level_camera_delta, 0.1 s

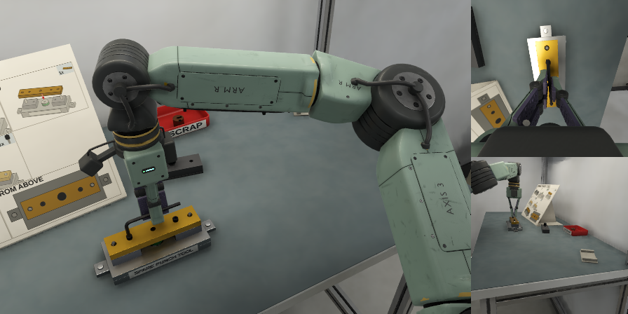R -141 499 468, 2 100 -1, 39 -2 -92, 6. Base. Camera 587, -2 64 77, 100 2 0

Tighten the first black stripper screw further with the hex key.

R505502488498520499494 B500500500
